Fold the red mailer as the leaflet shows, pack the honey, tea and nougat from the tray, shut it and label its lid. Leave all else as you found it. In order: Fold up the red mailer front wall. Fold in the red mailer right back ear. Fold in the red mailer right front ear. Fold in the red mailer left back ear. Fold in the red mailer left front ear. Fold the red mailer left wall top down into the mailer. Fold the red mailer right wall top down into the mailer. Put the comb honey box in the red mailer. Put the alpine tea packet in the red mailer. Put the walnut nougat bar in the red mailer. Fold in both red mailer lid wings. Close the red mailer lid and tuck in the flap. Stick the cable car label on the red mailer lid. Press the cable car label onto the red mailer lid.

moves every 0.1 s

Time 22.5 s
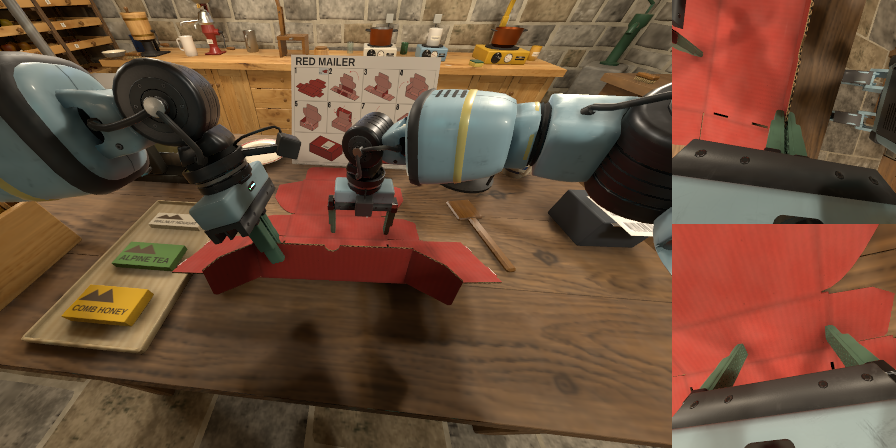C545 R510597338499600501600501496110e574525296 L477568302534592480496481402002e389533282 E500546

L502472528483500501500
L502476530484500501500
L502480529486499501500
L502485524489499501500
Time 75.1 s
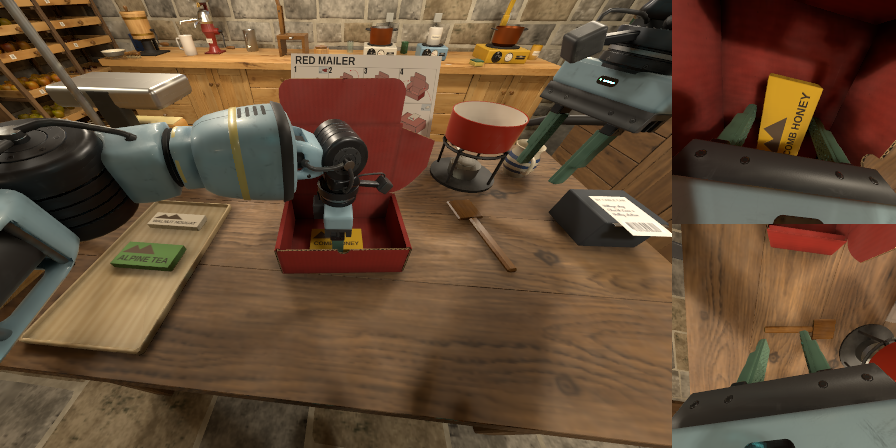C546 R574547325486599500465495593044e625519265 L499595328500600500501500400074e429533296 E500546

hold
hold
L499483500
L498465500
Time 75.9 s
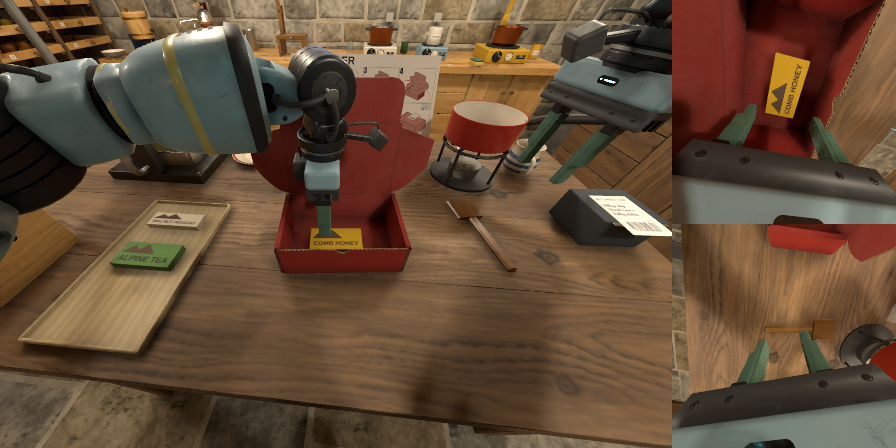C546 R574547325486599500465495593044e624518265 L493574327500600500501500400074e424522294 E500546

L444488494
L441496494499500500507
L440500496e451502482
L439501497499500501506e452502478
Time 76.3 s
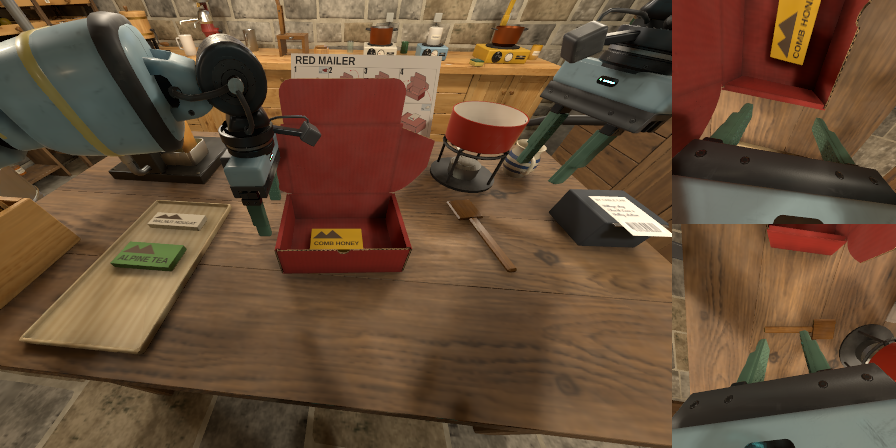C546 R574547325486599500465495593044e625519265 L465571325501600500501500400089e402522287 E500546

L439502497500501501500e454504475
L439503496500501500504e457506473
L439503496500502500500
L440503495500503501504
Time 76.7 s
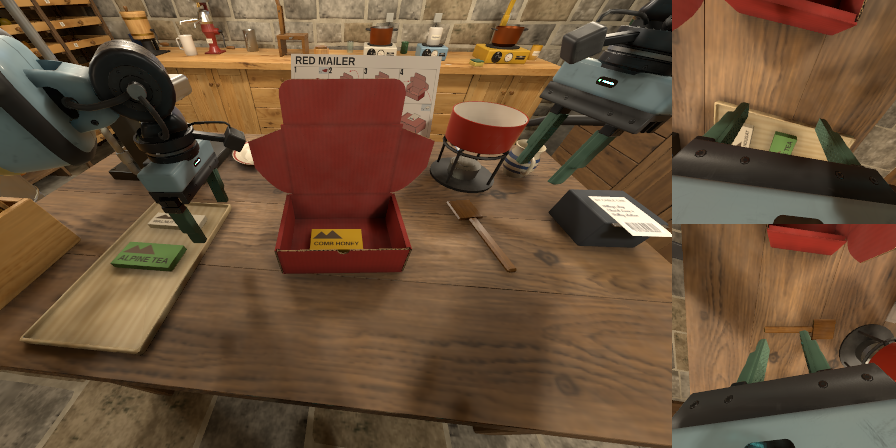C546 R574547325486599500465495593044e625519265 L438572323501600500499500400097e382525274 E500546

L440505493499504501500
L442506493499505500500
L449506493500504500500
L461504495500503501500
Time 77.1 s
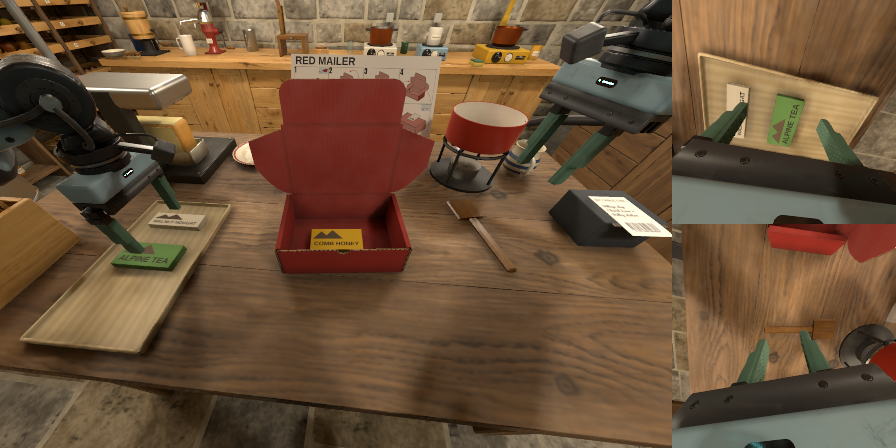C546 R574547325486599500465495593044e625519265 L415575319501600500492500400097e369530260 E500546

L478502498
L493501500500501500503
L500500500500500500500e500497499
Le500496499
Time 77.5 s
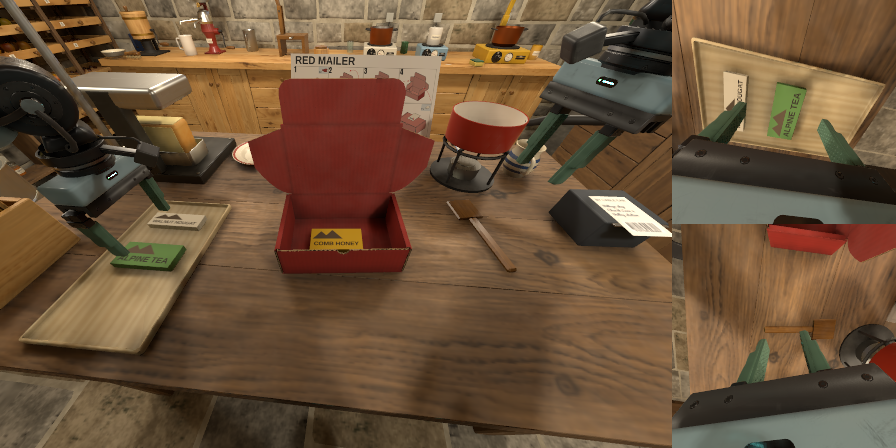C546 R574547325486599500465495593044e625519265 L411575319500600500491500400100e366530257 E500546

hold
hold
hold
L492513499500500500491
L484526498500500500484
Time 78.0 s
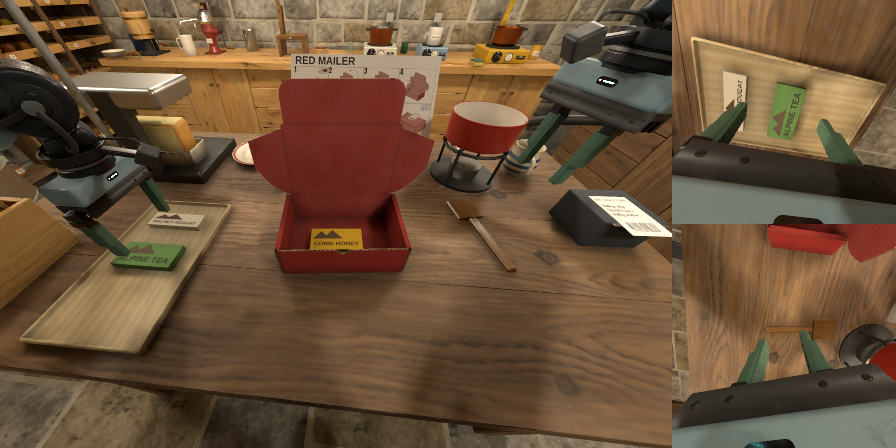C546 R574547325486599500465495593044e625519265 L411575319500600500491500400098e366531256 E500546

L481533497
L484533497
L490531498
L496526499
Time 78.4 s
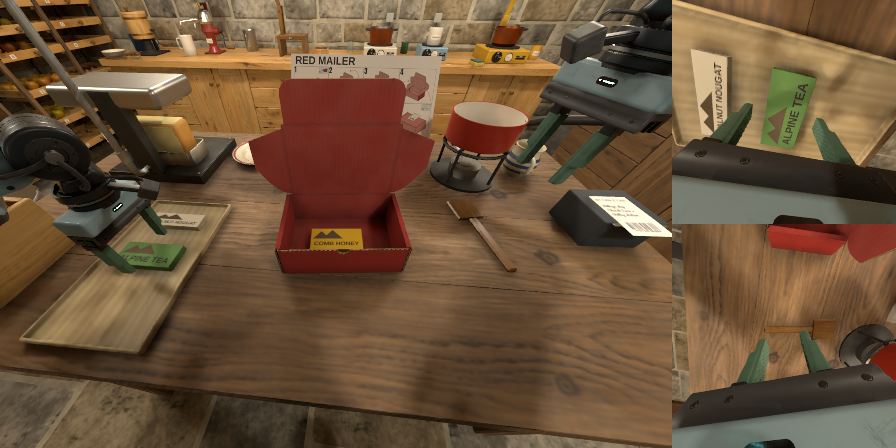C546 R574547325486599500465495593044e625519266 L403591317500600500491500400084e363536252 E500546

L500515499500501500500
hold
L500500500
L500500500500500500460
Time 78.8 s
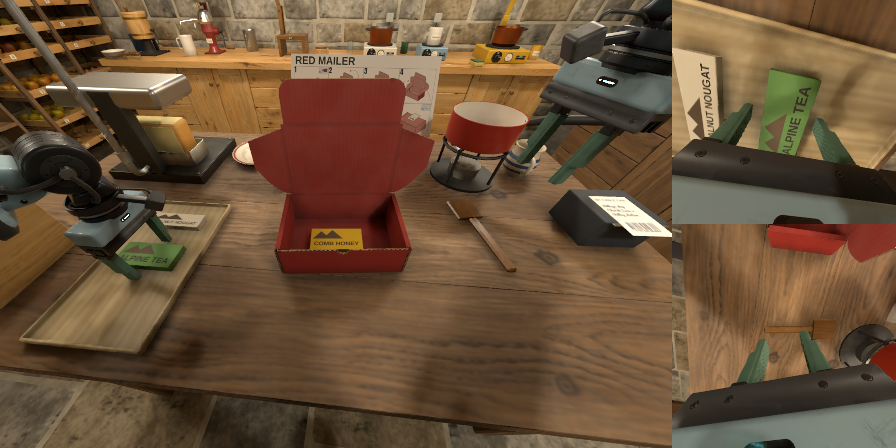C546 R574547325486599500465495593044e625519266 L403595317500600500491500400084e363538252 E500546

L500500501500500500460
L500500501500500500460
L500500500
hold
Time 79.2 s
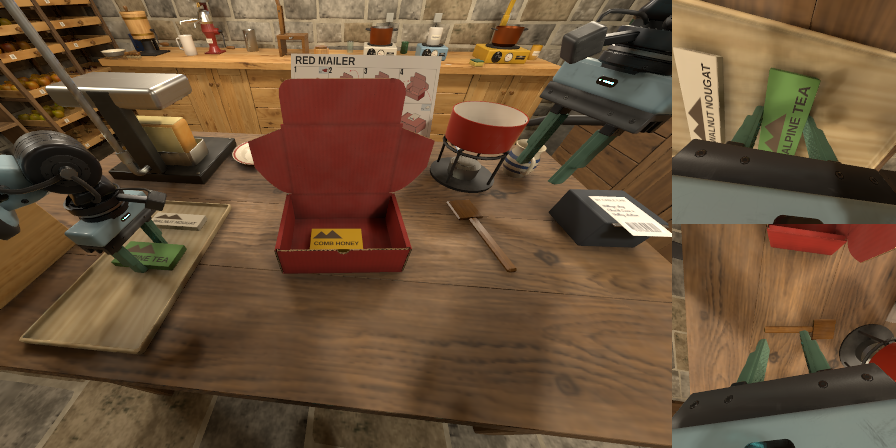C546 R574547325486599500465495593044e625519265 L403595317500600500490500400054e363538252 E500546

hold
hold
hold
L500484500
Re500500500 L504468501500499500500e502487502
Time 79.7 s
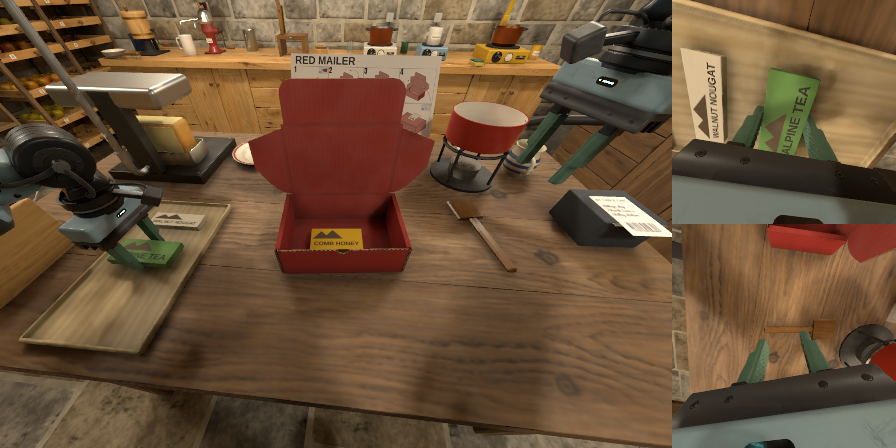C546 R574547325486599500465495593044e625519265 L403590317500600500491500400053e363537252 E500546

L519464503500498500500e508483511
L536468505500497500500
L548475507500497500500
L554482508500496500500
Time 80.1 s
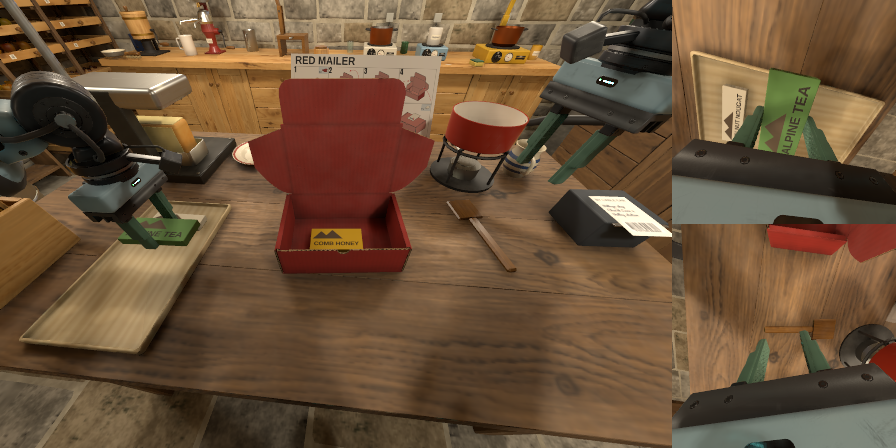C546 R574547325486599500465495593044e625519265 L420578320500600500495500400053e368530260 E500546

L557485508500496500500
L558486507500496500500e533484532
L558489506500497500500
L558491505500498500500
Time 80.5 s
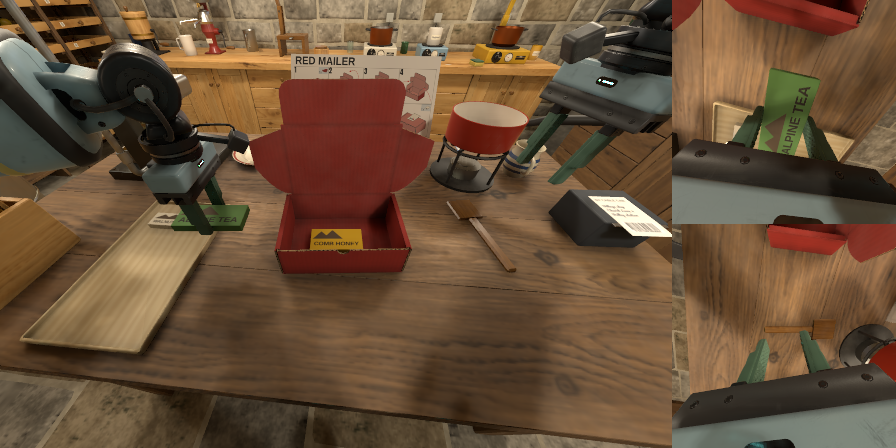C546 R574547325486599500465495593044e625519266 L445572323500600499501499400053e383525275 E500546

L558495504
L559498503500499499500
L559500502e545492522
L559500502
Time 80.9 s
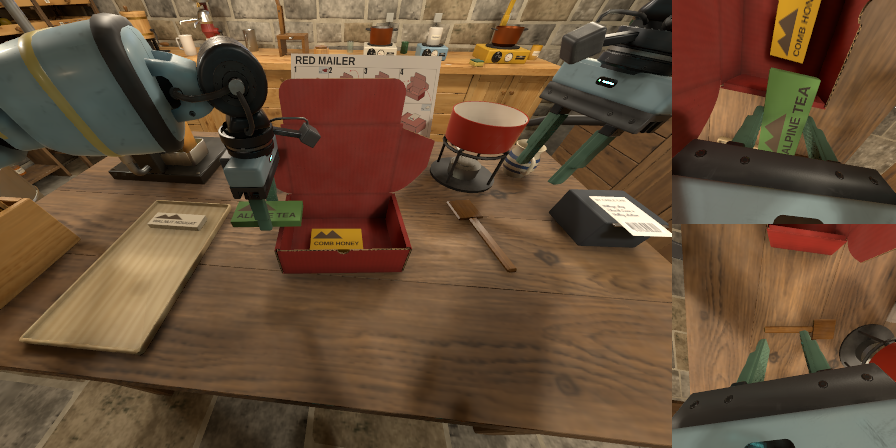C546 R574547325486599500465495593044e625518265 L471571325500600499502499400053e402522287 E500546

L559500504
L558503505
L551514506
L540526506
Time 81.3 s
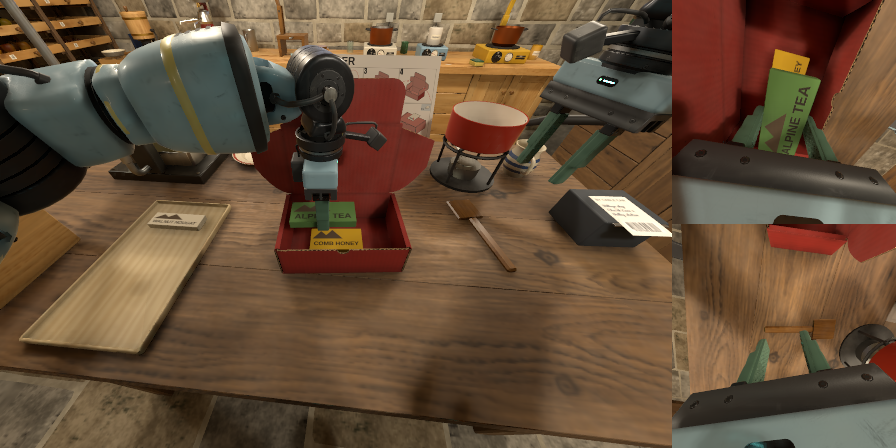C546 R574547325486599500465495593044e625519266 L494575327500600499502499400053e424522294 E500546

L523534504
L508536502
L500530501
L499520500501500500518
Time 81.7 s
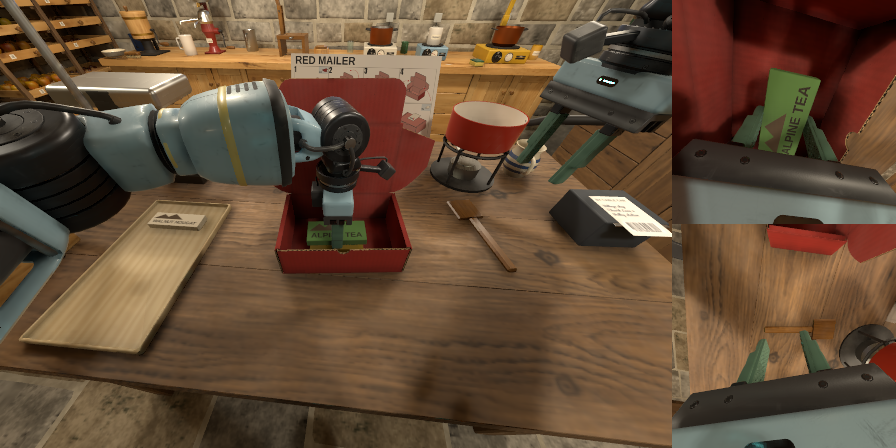C546 R574547325486599500465495593044e625519265 L498589328500600499502499400053e430530296 E500546

L499510500
hold
hold
hold
hold
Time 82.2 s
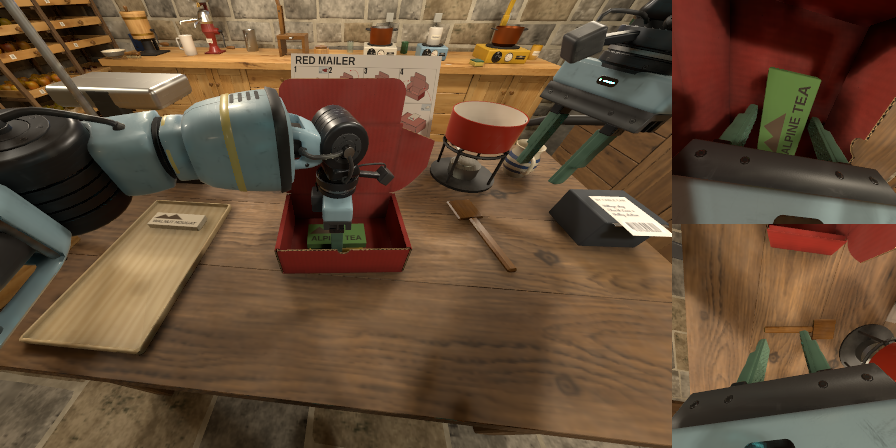C546 R574547325486599500465495593044e625519265 L498590328500600500502500400071e429531296 E500546

L499484500
L497467500
L491458499e492477495
L482459498e484476493
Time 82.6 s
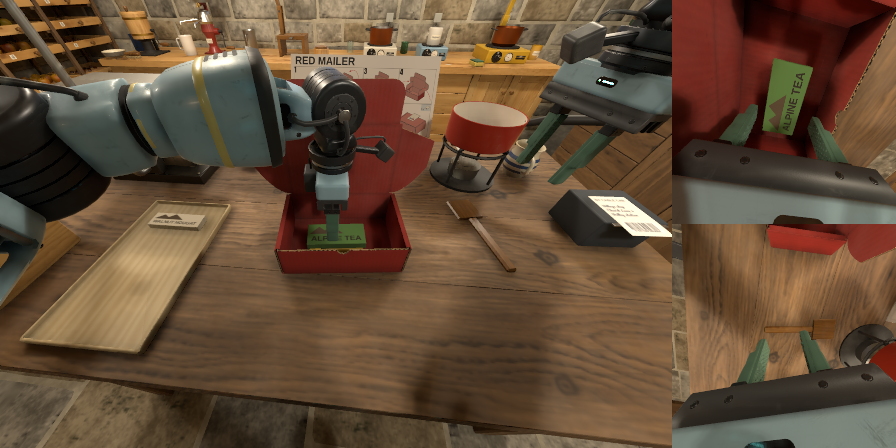C546 R574547325486599500465495593044e625519266 L496579328500600500502500400071e427525295 E500546

L465472496e468483491
L449488494499500500505
L442497494
L441499495500500500508
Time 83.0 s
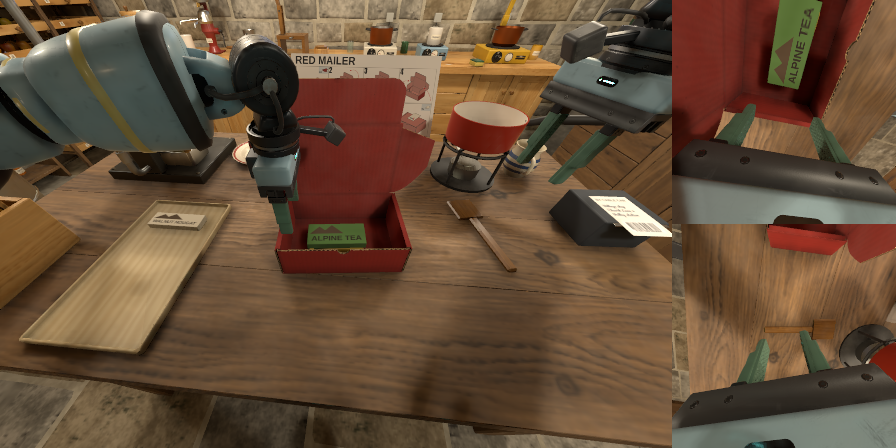C546 R574547325486599500465495593044e625519265 L474571325500600500502500400083e409521290 E500546

L441500497
L441500500499501500506
L442502506e462504478
L443503511499502501504
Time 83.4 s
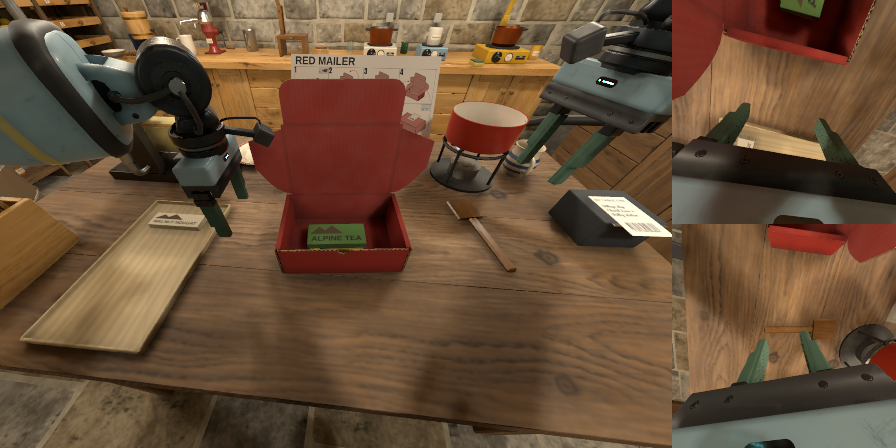C546 R574547325486599500465495593044e625519266 L448572326501600500500500400094e390524280 E500546

L445503518500503501500
L447505524500504500503
L449506529500504500500
L452506529500504501500
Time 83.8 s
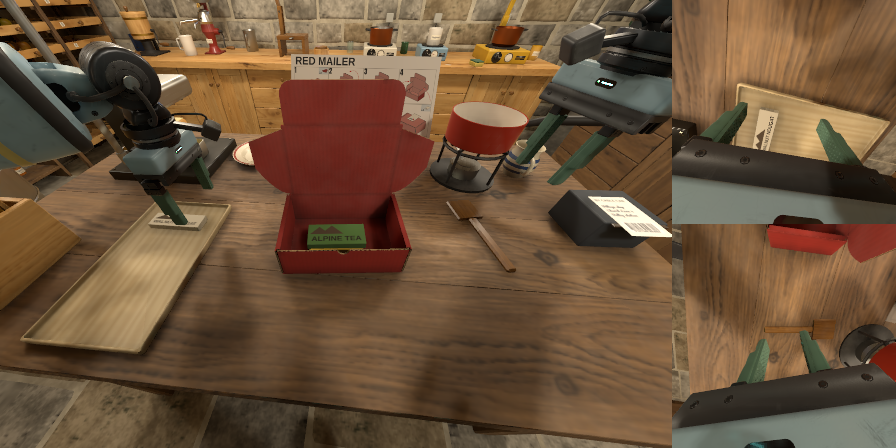C546 R574547325486599500465495593044e625519266 L425574337501600499494499400097e381528274 E500546

L458505526500504501500
L468504520500503500500
L483502512
L495500504501501501503
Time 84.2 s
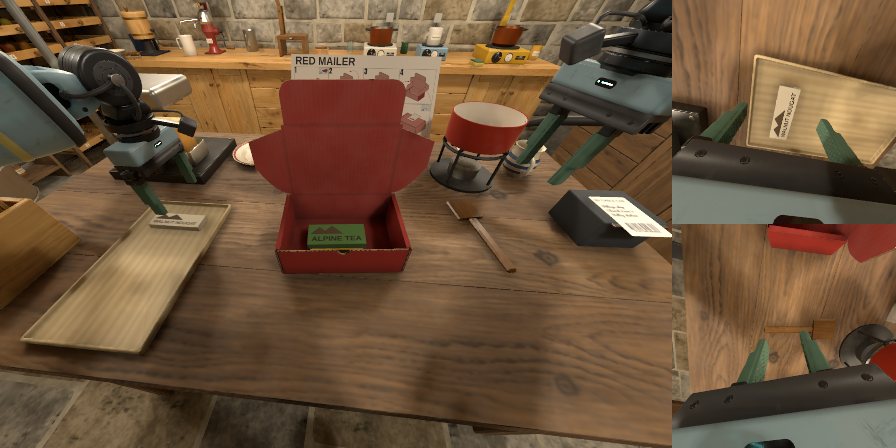C546 R574547325486599500465495593044e625519265 L413575343501600499491499400097e381530275 E500546

hold
hold
hold
hold
L491513500500499500483e496503497
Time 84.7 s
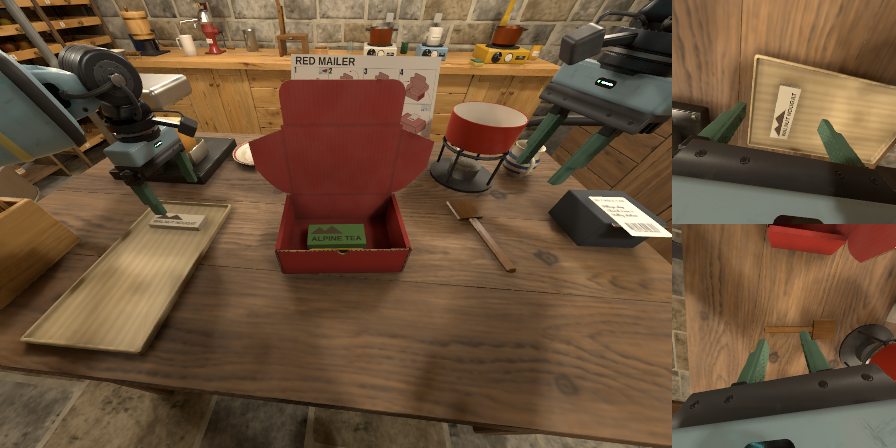C546 R574547325486599500465495593044e625519266 L413575343500600500490500400100e381529275 E500546

L483526499500499500469e491508493
L479532498
L482532498500499500482
L489531498
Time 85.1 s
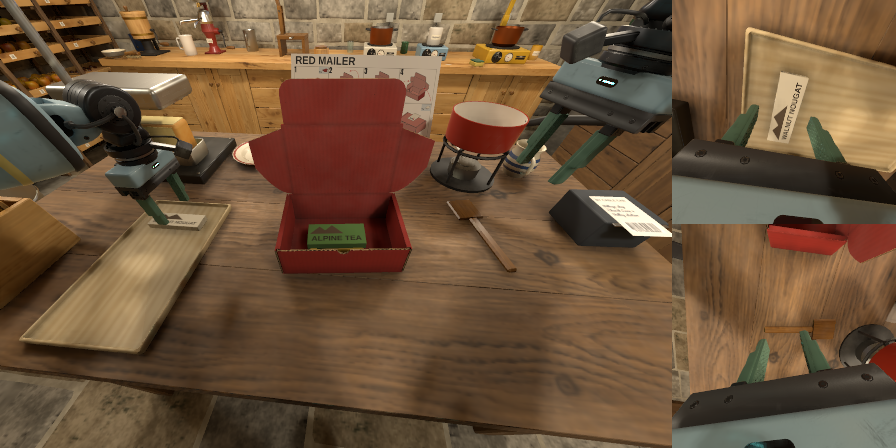C546 R574547325486599500465495593044e625519265 L406586343500600500491500400068e377534272 E500546

L496527499500500500500
L499516500
hold
hold
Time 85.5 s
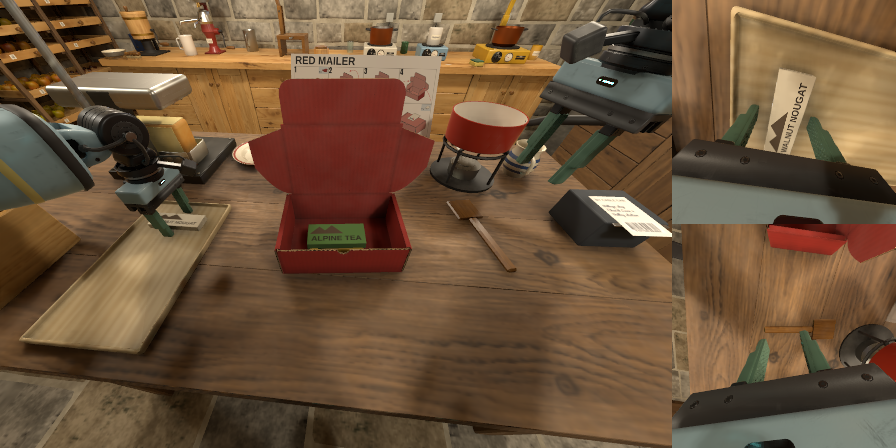C546 R574547325486599500465495593044e625519266 L404595342500600500492500400068e377537271 E500546

L500500500500500500460
L500501500500500500460
L500501500500500500460
L500501500500500500469
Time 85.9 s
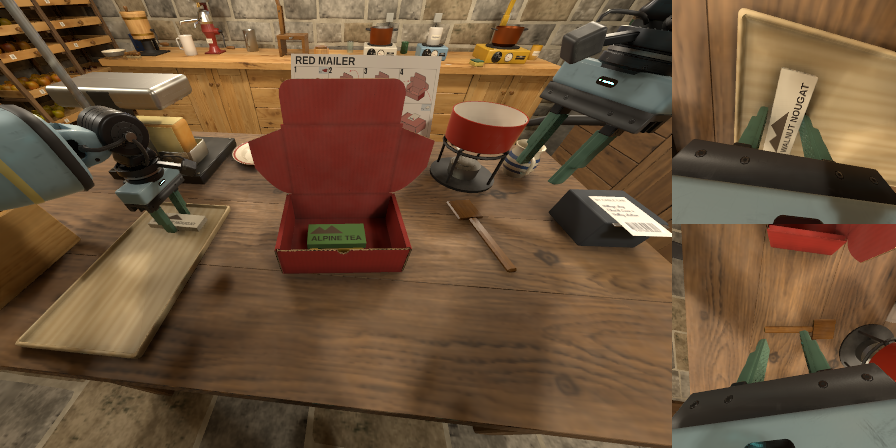C546 R574547325486599500465495593044e625519266 L404595342500600500492500400040e376537271 E500546

hold
hold
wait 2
L500485500
L503469499
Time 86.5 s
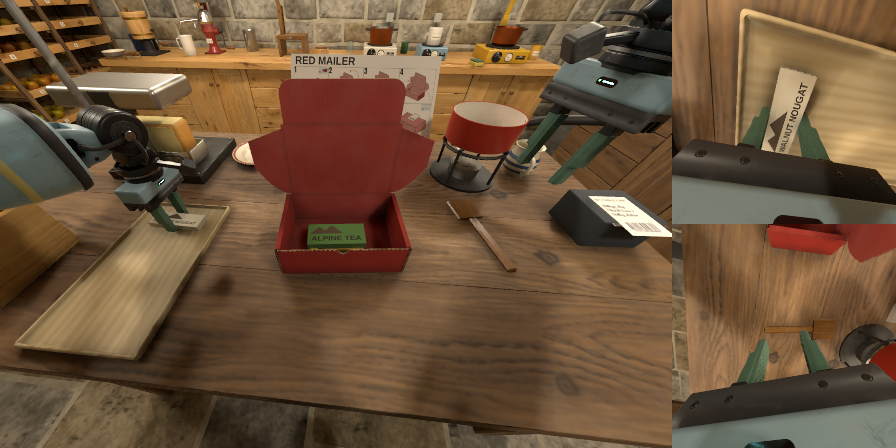C546 R574547325486599500465495593044e625519265 L404593342500600500492500400039e377536271 E500546

L517463492500499500500
L532468484500497500500e503483500
L543475479500497500500
L548482476500497500500
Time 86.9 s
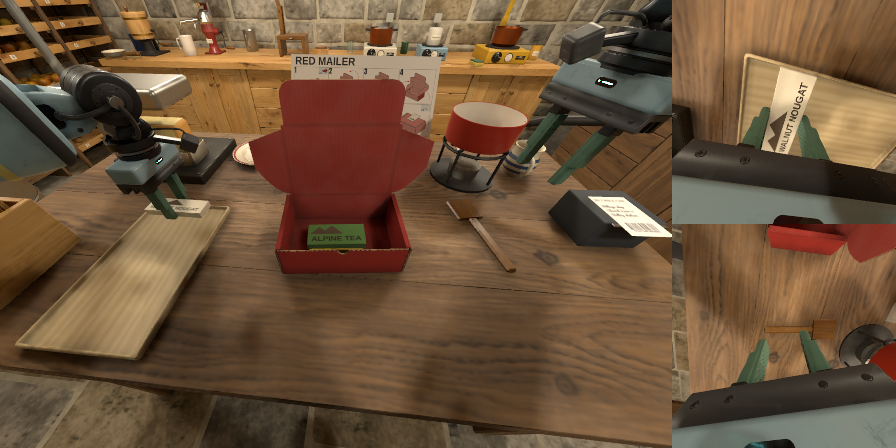C546 R574547325486599500465495593044e625519266 L414580338500600500494500400039e377530271 E500546

L550486475499496500500
L551485476499496500500
L554487480500497499500e518488513
L556490484500498499500e524489517
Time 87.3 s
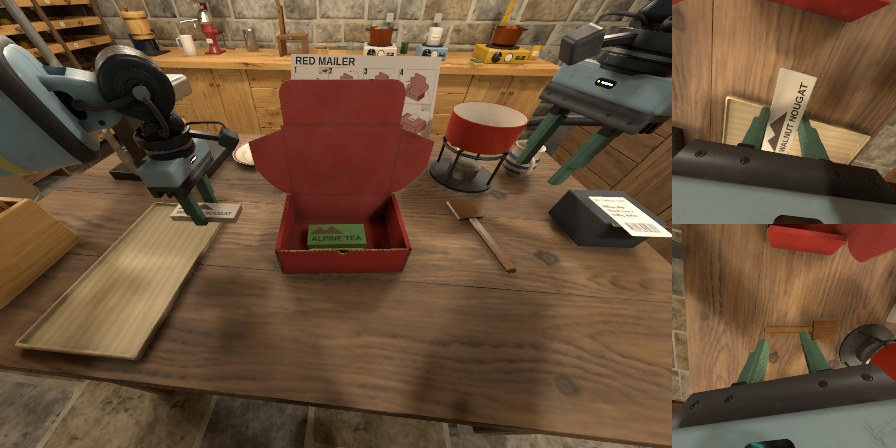C546 R574547325486599500465495593044e625519266 L439573327500600500500500400039e383526276 E500546

L557493490e532489521
L558497495500499500500
L558499499
L558500502
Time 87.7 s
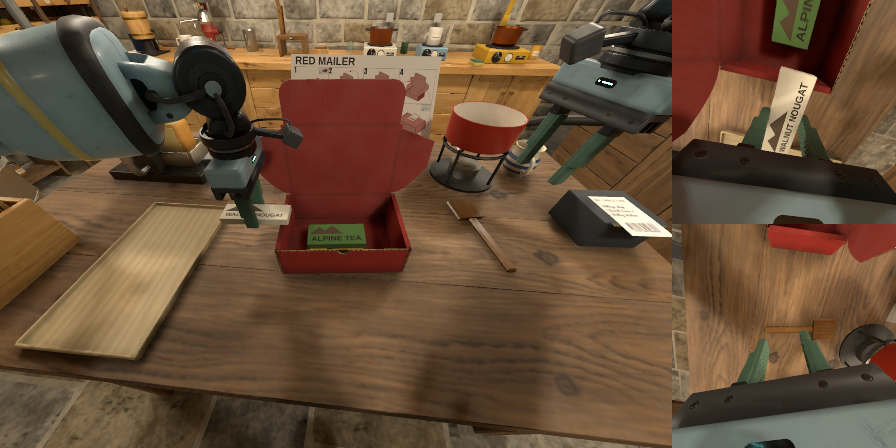C546 R574547325486599500465495593044e625519266 L461571324500600500502500400039e399522286 E500546

L558500503
L558502504
L556507506e550499512
L549514507
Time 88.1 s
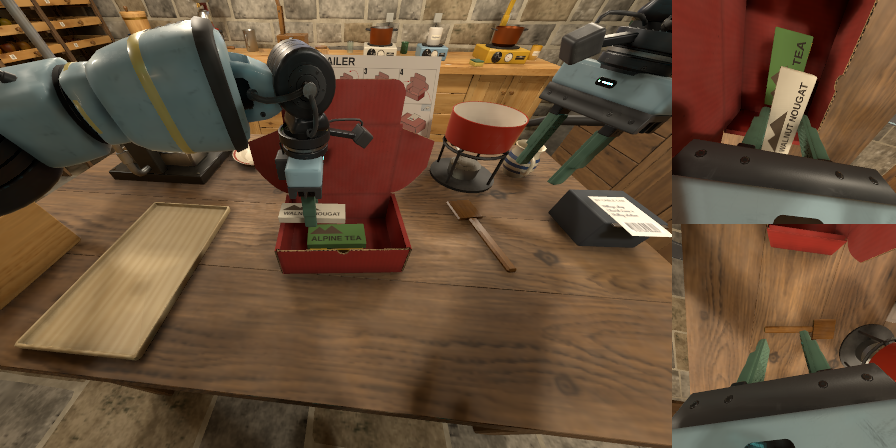C546 R574547325486599500465495593044e625519266 L487572326500600499502499400039e421522293 E500546

L531524505
L513532503
L502529502500500499500
L500520500500500499517
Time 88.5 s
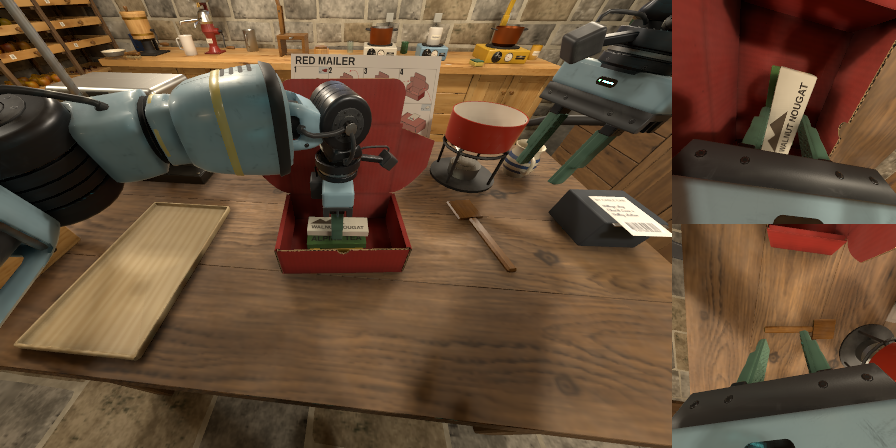C546 R574547325486599500465495593044e625519265 L498584328500600500502500400039e429528295 E500546

L500509500
L500503500
hold
hold
hold
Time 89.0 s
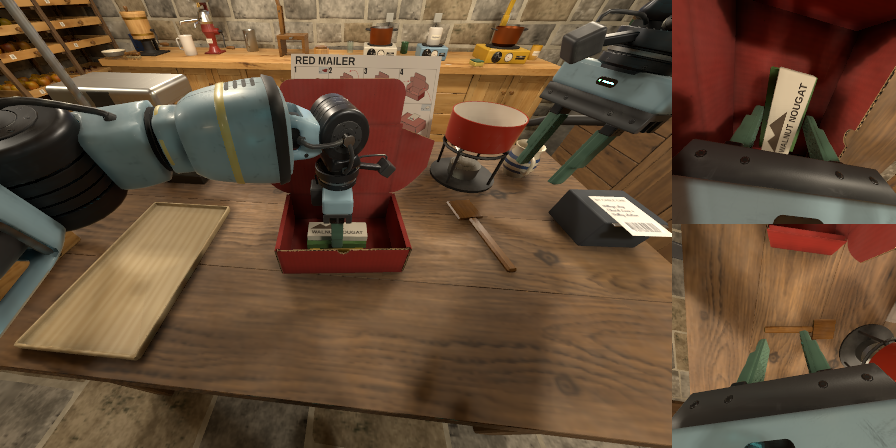C546 R574547325486599500465495593044e625519265 L498587328500600500502500400056e429529296 E500546

hold
R487498510499504500500 L498483500
R474496521499508500500 L494466499
R463495530499511499500 L486456499500502499500
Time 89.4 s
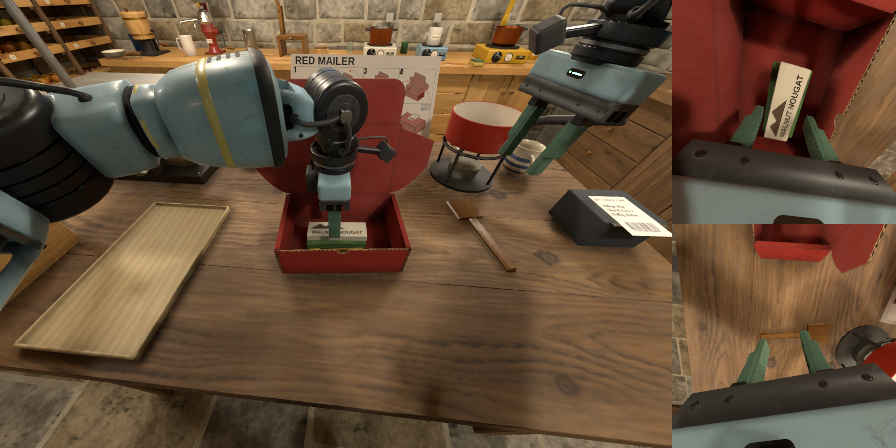C546 R566546331486599500472496596044e620517270 L496577328501600500502500400056e428525295 E500546

R458495534498513499500e458486531 L478455498500504499495
R455494535498514500500e452485531 L467457497500506498500
R456494535499514500500 L458461496500509497497
R461495530499512500500 L453463496500510496500
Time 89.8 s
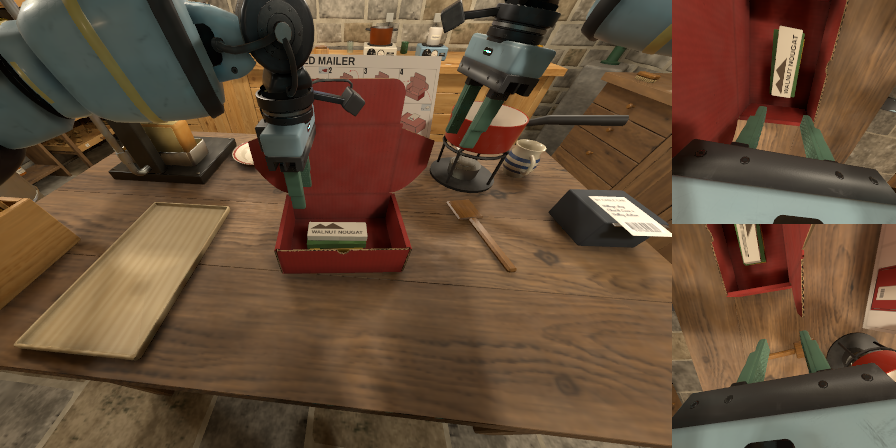C546 R547544345486599499492500600044e600512283 L481558326505600500490501400048e415518290 E500546

R470496523500509500500 L453464497500510496497e459489482
R484498513500505500500 L455465504500507496500
L460468514499503496500
R501500501 L474479533498495497500
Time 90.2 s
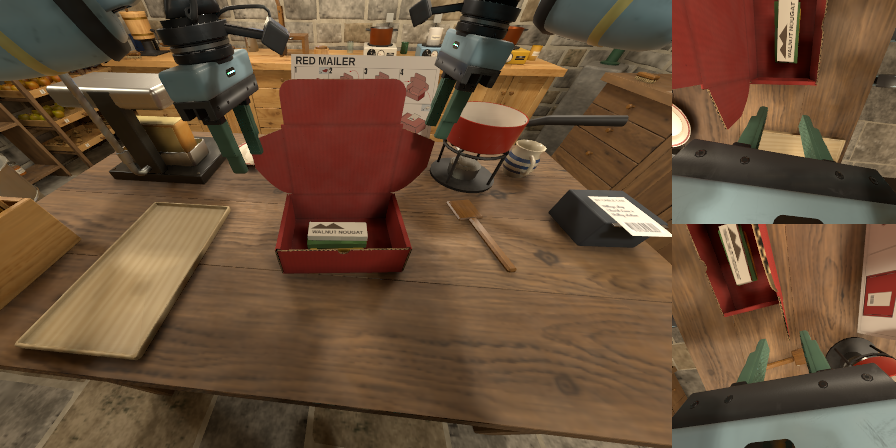C546 R541543350486599499498501600044e589511288 L463544330512599500483502401045e401514284 E500546

L489491549498488498500
L498499549498486499500
L500501540499488499500
L500501522500493500500
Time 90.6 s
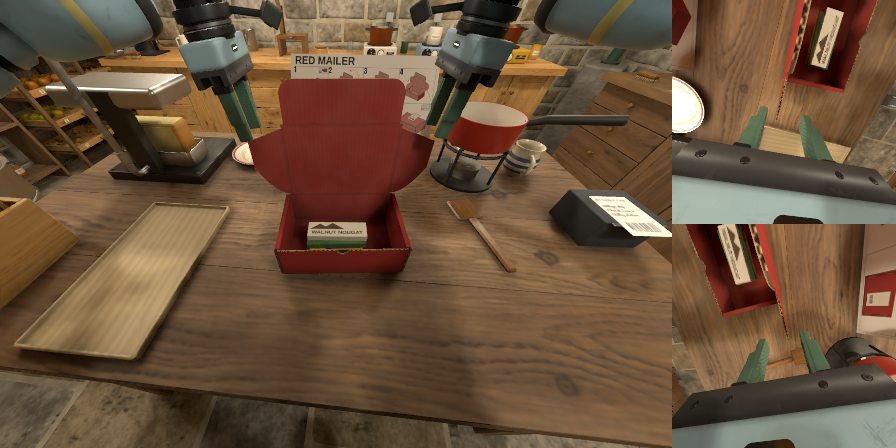C546 R541543350486599499498501600044e589511287 L460543348514599499501499400045e412514288 E500546

L501501507
L501501501
hold
hold
hold
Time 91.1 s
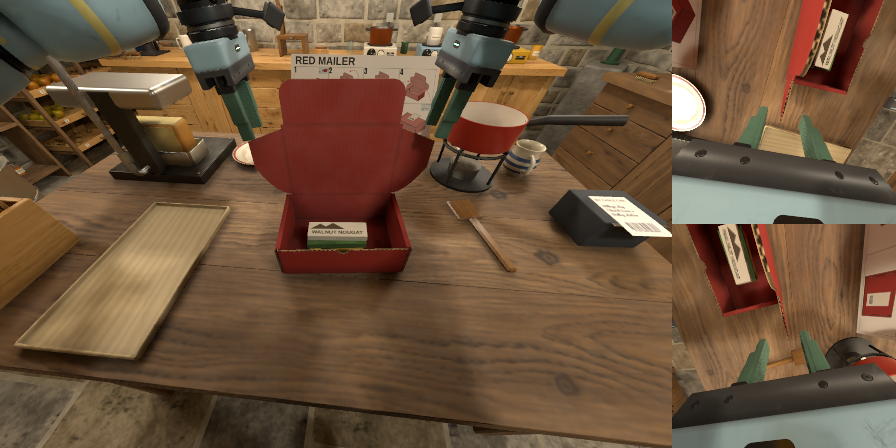C546 R541543350486599499498501600044e589511288 L461543349514599499502499400045e414514289 E500546

R498510500500499500480 L501510500500502500479
R495519500500498500500 L501519500500505500500
R494524501500497500500 L501524500499506500500
R494522501500497500472 L502521499499505499470
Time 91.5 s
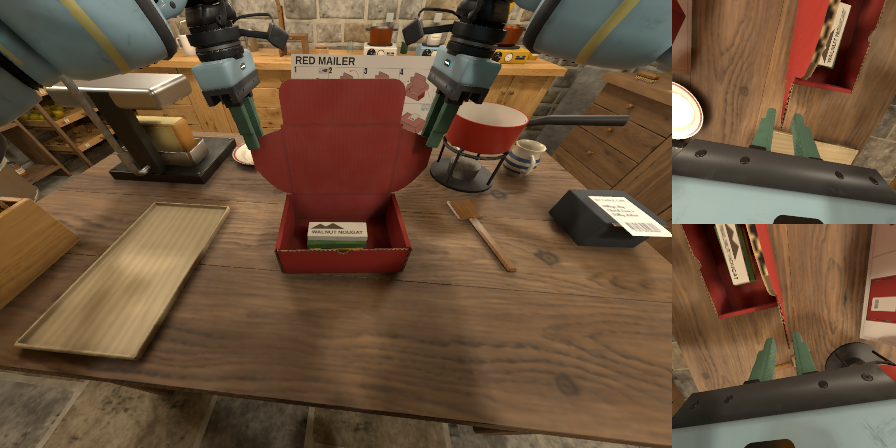C546 R539550350486599499495501600024e590514288 L461550349514599498496499400024e412518290 E500546

R497513500 L502513499500503499500
hold
hold
hold
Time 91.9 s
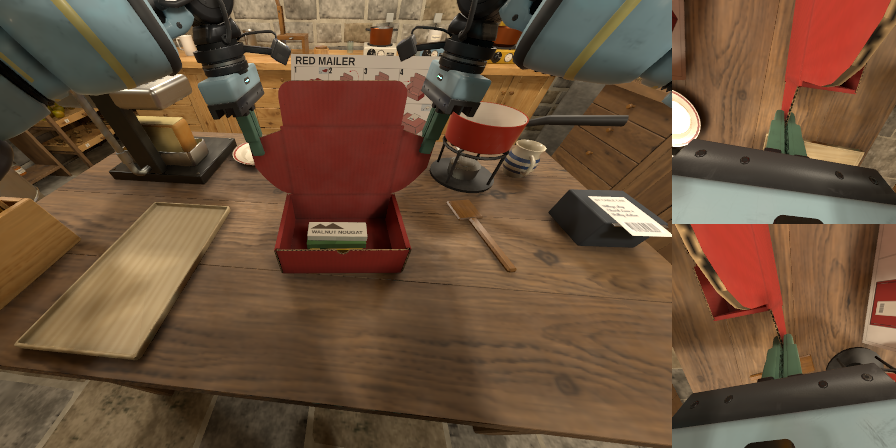C546 R538553350486599498494501600002e590515289 L461553349514599498493499400002e411520290 E500546

R500501498500506500500 L499501497499494500500
R499501494500513500500 L500501494500487501500e492496496
R499501491501520500500 L500500490500479501500e488494494
R498501488501526500500 L501500488500473501500e486494492
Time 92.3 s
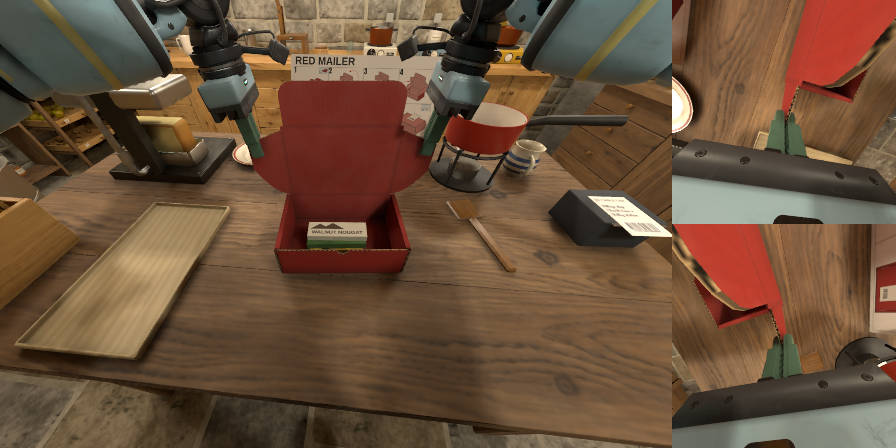C546 R538553348486599501512500599002e594515287 L462553347514599502512500401002e407518288 E500546

R496502487501529500500 L503500487500471501500
R495502488501529500500 L504500488500470500500
R494502489500529500500e506491493 L505500488500470500500
R493502490500529500500e503490494 L507500489500470500500
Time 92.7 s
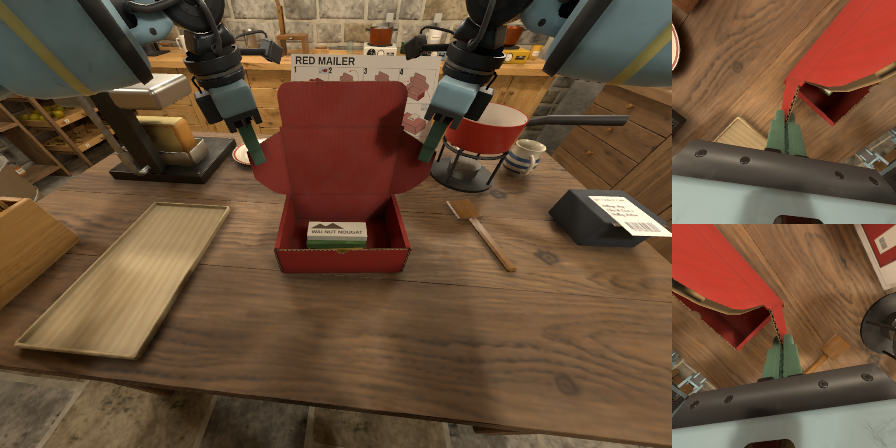C546 R536552342488599509553499585002e598511284 L463553341512599509553501415002e402516285 E500546

R492502490501529500500e501490495 L508500490500469500500
R491502491501529500500e497490497 L509500491500469500500
R490502493500529500500 L510500492500470500500
R490502494500529500500 L510500493500470500500
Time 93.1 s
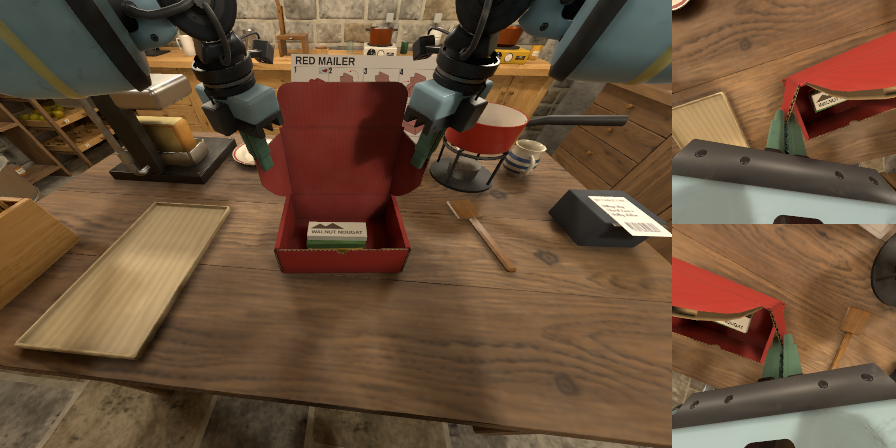C546 R533553338492599514584499554002e598507282 L467553337508599515585501448002e402513284 E500546

R489502495501529500500 L511500494500470500500
R489502496501529500500 L511501495501470499500
R489502497501529500500 L512500497501470499500
R489502499501528500500e487499505 L512500498501471499500e516489502
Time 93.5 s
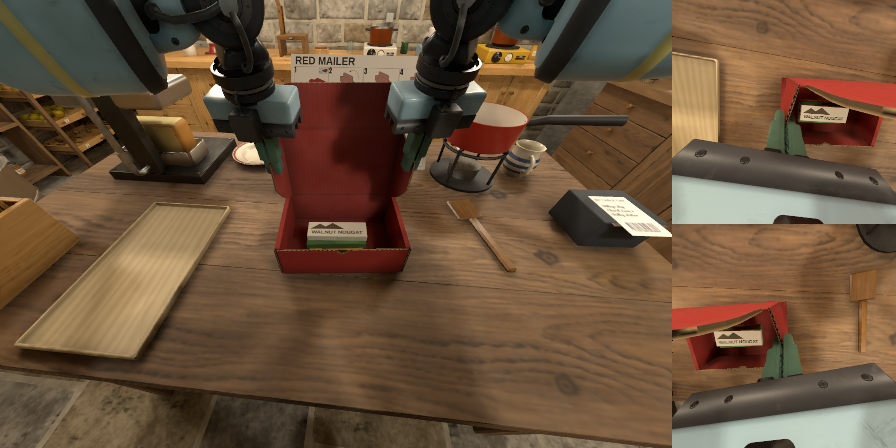C546 R528553336497598518599500513002e594504282 L472553335502598518600500491002e407509285 E500546

R491502500501524500500e488502506 L510500500500475499500e515490501
R493503500502519500500e491499503 L507501499502481499500
R496507494509511500500e505498497 L504505493509489500500
R500512487517504499500e518504494 L501509487517496500500
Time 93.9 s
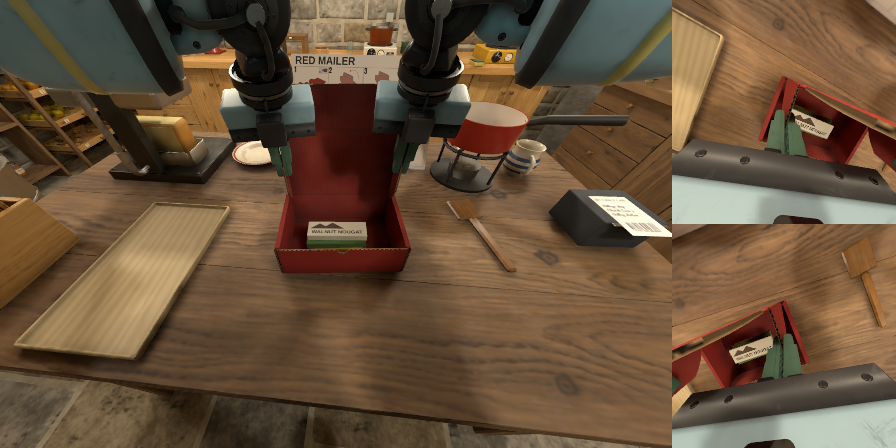C546 R524554334501597525599502485002e592503283 L476554334497597525598498519002e410506284 E500546

R501515483520500499500e521509495 L500512483520499500500e483499492
R501516484520500499500e518513498 L500513484520500501500e485507497
R501518487520501499500e512511500 L500514486520500500500e490507499
R502519488520500499500 L500515487520500500500
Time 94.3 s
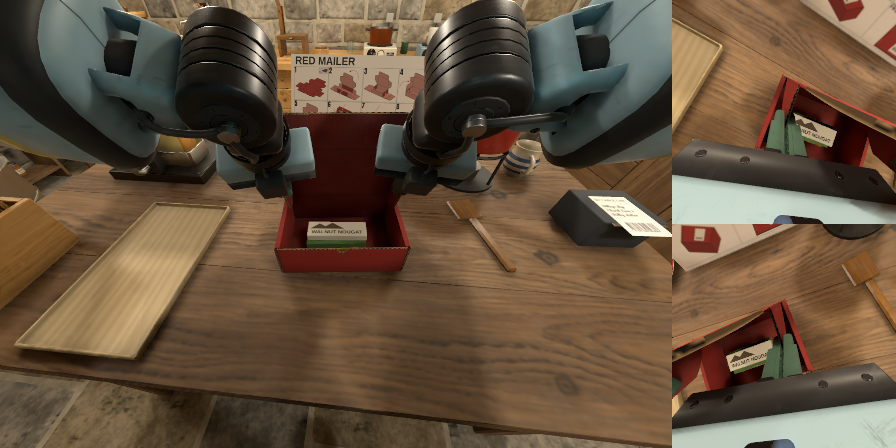C546 R524560328500584555599508487002e600508281 L476560327496584554598493518002e403507282 E500546

R503519489518498497500 L499515488519502501500
R504518491516496495500 L498514490517505503500
R505516494513495494500 L497512493513506504500
R505513496509495494500 L498509495509506504514
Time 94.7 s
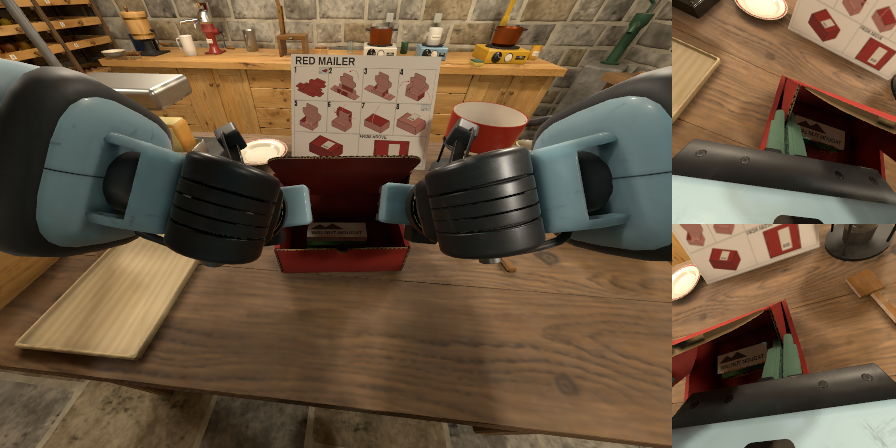C546 R525566324498566575600508496002e602511282 L475567323496566575599494510002e403509283 E500546

R504508498504497495500 L499504497504504503500
L500502498501502501500
L500501500
R501503501 L499499499499500500500
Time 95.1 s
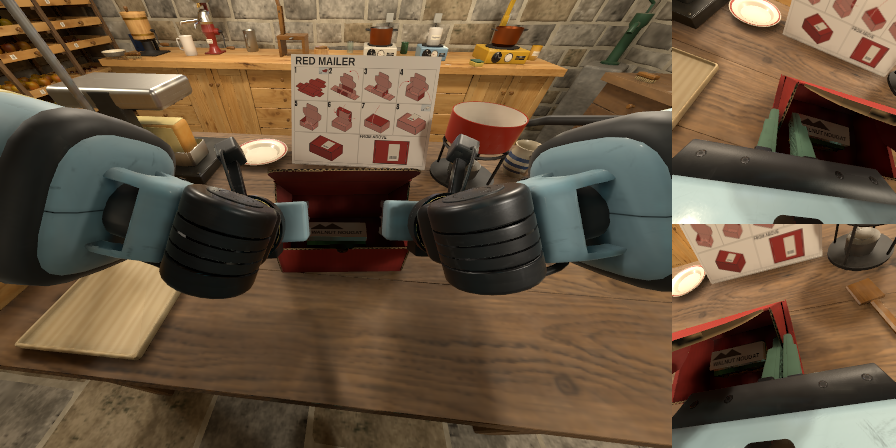C546 R526567323498562579600505500002e602512282 L475568322498563578600496506016e403510283 E500546

L500490489497500500500
L498481480495500500509e491496494
L483482486494501501500e475502487
L467489498492502502514e459507479
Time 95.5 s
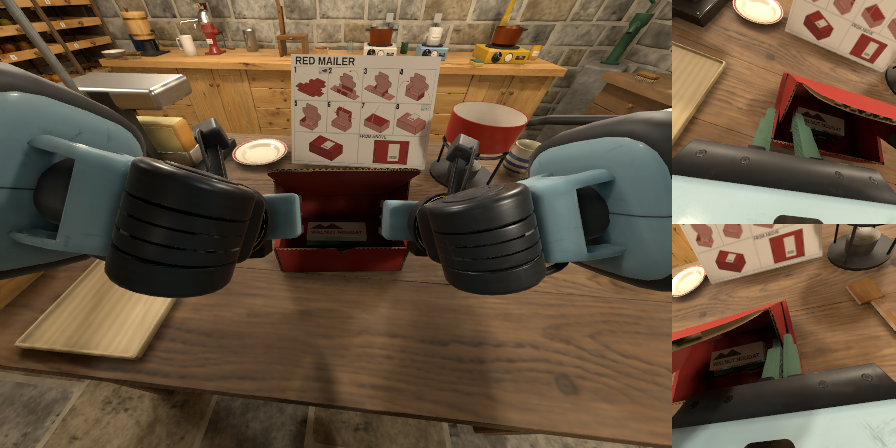C545 R526567323497561579600505500002e602512282 L472562316498567574600497505025e398508280 E500546

L459492504490502501500e450517475
L461492504488502498503e453521473
L477494501485501488500e462518474
L494495499482499478504
